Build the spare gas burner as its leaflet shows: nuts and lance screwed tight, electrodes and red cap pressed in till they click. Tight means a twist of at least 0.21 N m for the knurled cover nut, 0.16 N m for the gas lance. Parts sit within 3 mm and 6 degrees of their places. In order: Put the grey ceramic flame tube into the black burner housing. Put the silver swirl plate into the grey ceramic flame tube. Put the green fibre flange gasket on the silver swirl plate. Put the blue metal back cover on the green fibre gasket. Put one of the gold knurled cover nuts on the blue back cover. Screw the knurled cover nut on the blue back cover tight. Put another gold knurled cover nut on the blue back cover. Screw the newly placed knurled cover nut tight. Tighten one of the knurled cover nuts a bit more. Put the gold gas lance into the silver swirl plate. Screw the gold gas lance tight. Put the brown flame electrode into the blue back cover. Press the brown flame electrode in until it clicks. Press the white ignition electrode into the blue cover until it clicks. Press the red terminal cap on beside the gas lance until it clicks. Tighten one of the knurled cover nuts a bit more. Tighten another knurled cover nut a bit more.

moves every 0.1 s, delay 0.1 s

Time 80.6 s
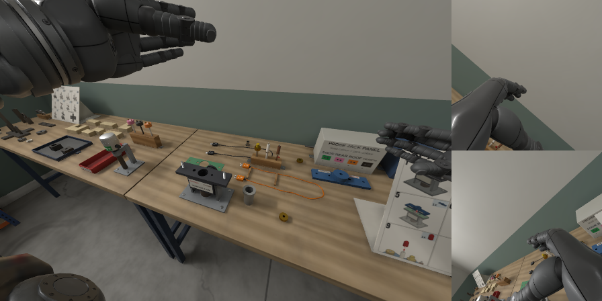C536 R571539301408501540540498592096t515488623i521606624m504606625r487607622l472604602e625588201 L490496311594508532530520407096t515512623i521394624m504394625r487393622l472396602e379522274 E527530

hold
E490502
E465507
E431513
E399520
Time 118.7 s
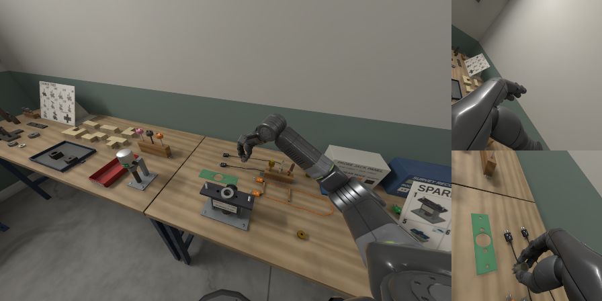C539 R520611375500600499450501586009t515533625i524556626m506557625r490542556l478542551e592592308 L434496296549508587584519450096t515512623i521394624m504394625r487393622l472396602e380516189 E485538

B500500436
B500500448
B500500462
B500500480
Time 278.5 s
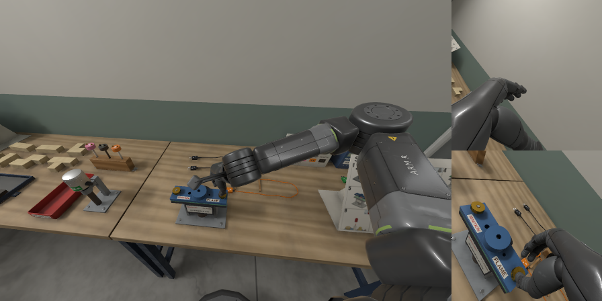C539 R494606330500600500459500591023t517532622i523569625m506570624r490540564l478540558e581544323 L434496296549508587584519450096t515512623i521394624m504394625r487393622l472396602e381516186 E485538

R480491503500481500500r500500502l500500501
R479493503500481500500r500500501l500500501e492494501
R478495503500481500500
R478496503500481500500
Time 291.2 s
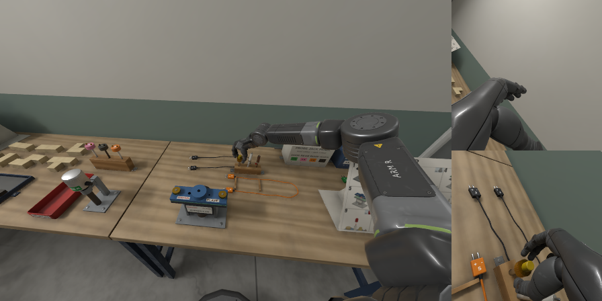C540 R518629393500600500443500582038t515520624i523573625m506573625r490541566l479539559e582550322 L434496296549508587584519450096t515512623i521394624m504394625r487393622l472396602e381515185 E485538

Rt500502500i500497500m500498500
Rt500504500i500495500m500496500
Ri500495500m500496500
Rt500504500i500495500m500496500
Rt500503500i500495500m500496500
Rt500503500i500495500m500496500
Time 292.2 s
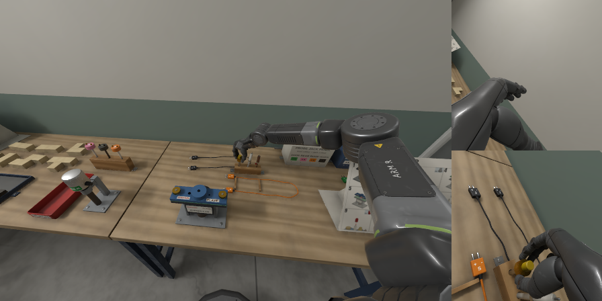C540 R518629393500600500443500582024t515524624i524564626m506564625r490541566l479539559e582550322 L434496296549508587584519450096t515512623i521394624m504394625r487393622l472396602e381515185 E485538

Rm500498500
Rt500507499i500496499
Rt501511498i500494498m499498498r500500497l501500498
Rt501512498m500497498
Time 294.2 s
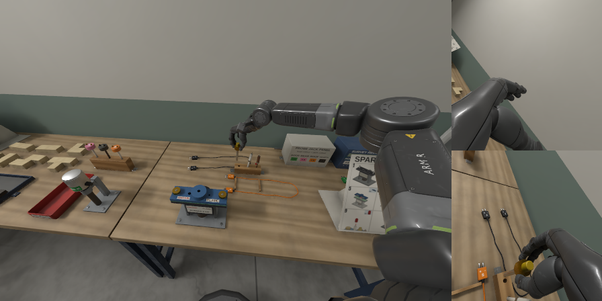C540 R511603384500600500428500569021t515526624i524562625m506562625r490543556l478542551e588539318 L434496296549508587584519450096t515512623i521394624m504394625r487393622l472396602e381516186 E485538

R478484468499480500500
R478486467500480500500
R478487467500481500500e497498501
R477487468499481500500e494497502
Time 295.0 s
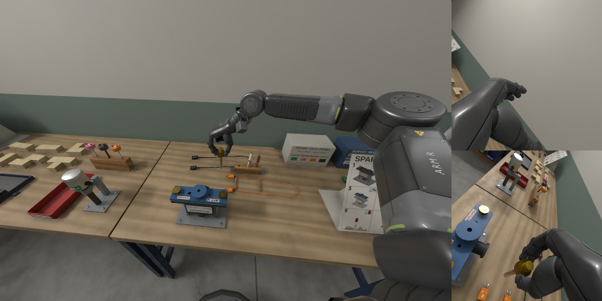C540 R492590356500600501402500519021t515526624i523562625m506562625r490543556l478542551e585537319 L434496296549508587584519450096t515512623i521394624m504394625r487393622l472396602e381515185 E485538

R478488468499480500500
R479489469500481500500
R479491469500481500500
R480494470499480500500e481499506
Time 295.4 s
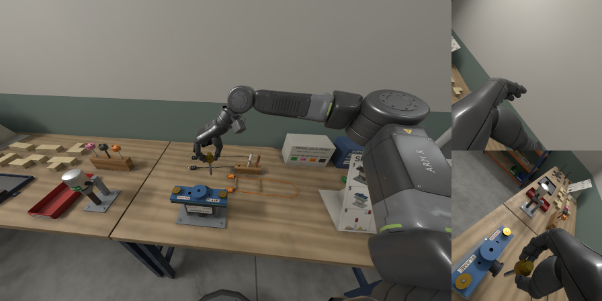C540 R483586343501600501401501490021t515526624i523562625m506562625r490543556l478542551e578538322 L434496296549508587584519450096t515512623i521394624m504394625r487393622l472396602e381515185 E485538

R482499474499481500500
R484504477500482501500
R490511485500486501500
R496513493499491500500
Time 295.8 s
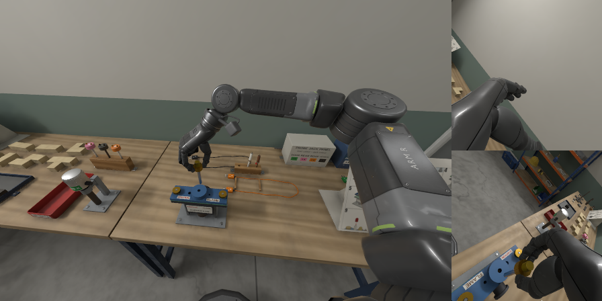C540 R476586332500600501407500463021t515526624i523562625m506562625r490543556l478542551e571540325 L434496296549508587584519450096t515512623i521394624m504394625r487393622l472396602e382515186 E485538

R500508499499496500500
R501503500
hold
hold
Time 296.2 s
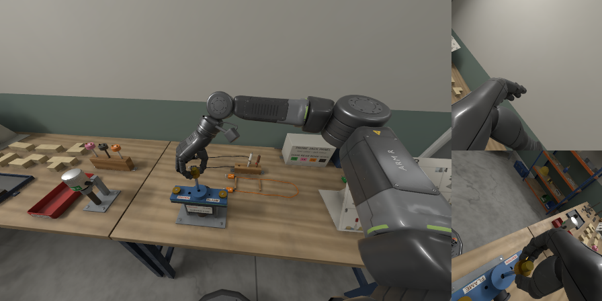C540 R475590331500600500409500458021t515526624i523562625m506562625r490543556l478542551e570541325 L434496296549508587584519450096t515512623i521394624m504394625r487393622l472396602e381515185 E485538

R502500500
R502501500
R503503500499500500500
R502504501
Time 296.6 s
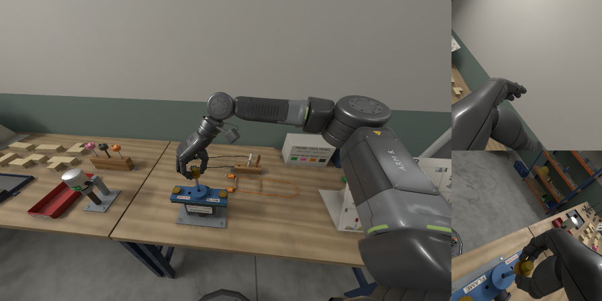C540 R475590331500600500409500458021t515526624i523562625m506562625r490543556l478542551e571542325 L434496296549508587584519450096t515512623i521394624m504394625r487393622l472396602e382515185 E485538

R502504501
R501504500
R501505500
R501505500
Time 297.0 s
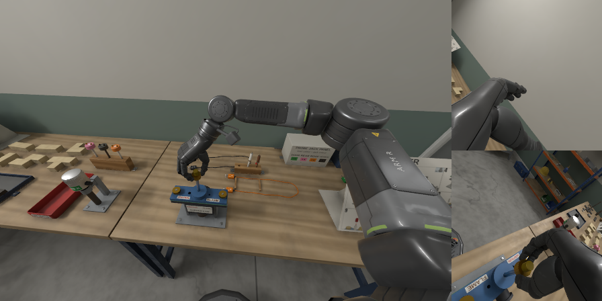C540 R476592331500600499409500458021t515526624i523562625m506562625r490543556l478542551e571543325 L434496296549508587584519450096t515512623i521394624m504394625r487393622l472396602e382515185 E485538

R501505500
R501505500
R501505500
R501504500e498497500
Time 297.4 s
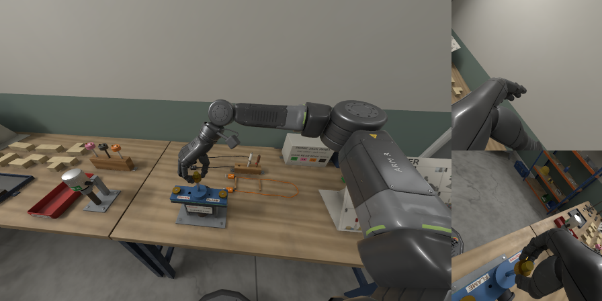C540 R476595331500600499409500458021t515526624i523562625m506562625r490543556l478542551e571545326 L434496296549508587584519450096t515512623i521394624m504394625r487393622l472396602e382515185 E485538

R501504500e499498500
R501504500
R501505500
R501505501
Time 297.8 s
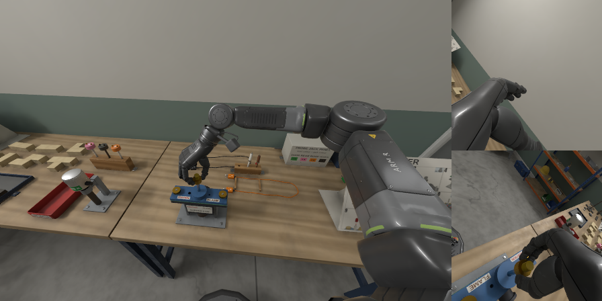C540 R476597331500600499409500458021t515526624i523562625m506562625r490543556l478542551e571544326 L434496296549508587584519450096t515512623i521394624m504394625r487393622l472396602e382515186 E485538

R501505501
R501505500
R501504500
R501504500
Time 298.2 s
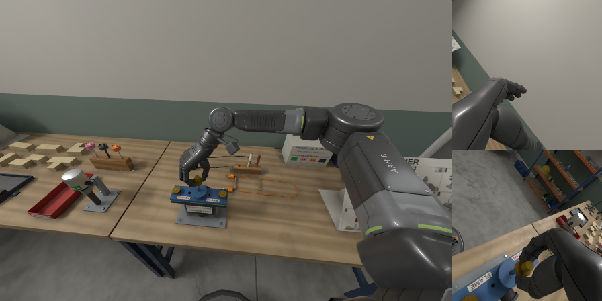C540 R476600331500600499409500458021t515526624i523562625m506562625r490543556l478542551e571546326 L434496296549508587584519450096t515512623i521394624m504394625r487393622l472396602e381515185 E485538

R501505500
R501505500
R501505500
R500505500
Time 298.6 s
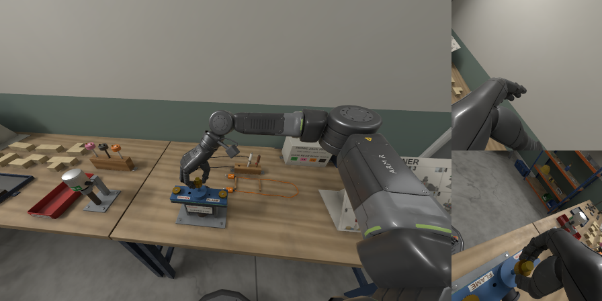C540 R476602331500600499409500458021t515526624i523562625m506562625r490543556l478542551e571547326 L434496296549508587584519450096t515512623i521394624m504394625r487393622l472396602e381515185 E485538

R500505500
R501504500
R501504500
R501505500
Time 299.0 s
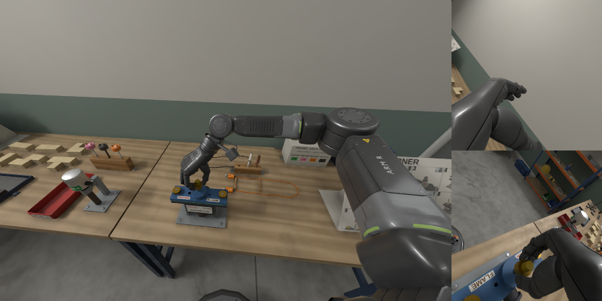C540 R476605331500600499409500458021t515526624i523562625m506562625r490543556l478542551e571549326 L434496296549508587584519450096t515512623i521394624m504394625r487393622l472396602e382515185 E485538

R501505500
R501505500
R501505500
R501505500
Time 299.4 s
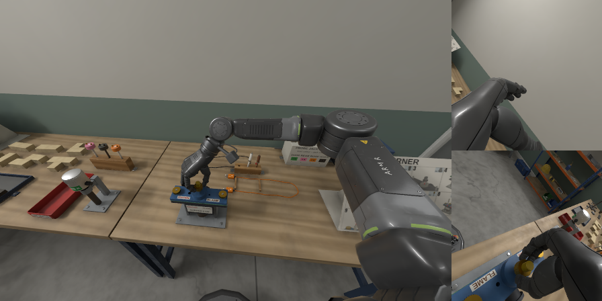C540 R476607331500600499409500458021t515526624i523562625m506562625r490543556l478542551e571550326 L434496296549508587584519450096t515512623i521394624m504394625r487393622l472396602e381515185 E485538

R501504500
R501504500
R501505500
R501504500
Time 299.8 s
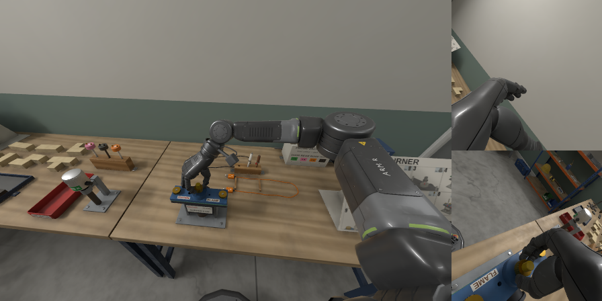C540 R476609331500600499409500458021t515526624i523562625m506562625r490543556l478542551e571551326 L434496296549508587584519450096t515512623i521394624m504394625r487393622l472396602e382515185 E485538

R501499500
hold
hold
hold
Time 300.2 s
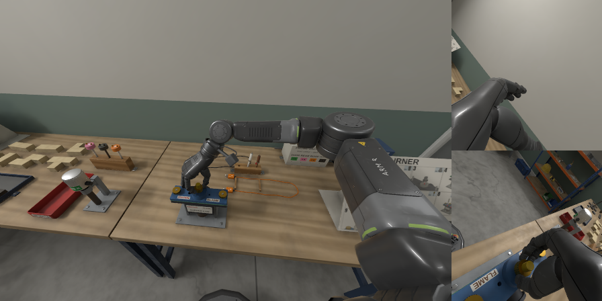C540 R476609331500600499409500458021t515526624i523562625m506562625r490543556l478542551e570551326 L434496296549508587584519450096t515512623i521394624m504394625r487393622l472396602e381515185 E485538

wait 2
R501499500500512500500
R501499500500523500500e511483496
R502499500500529500500t502515497i500493499e510472494
R502499500500531500500
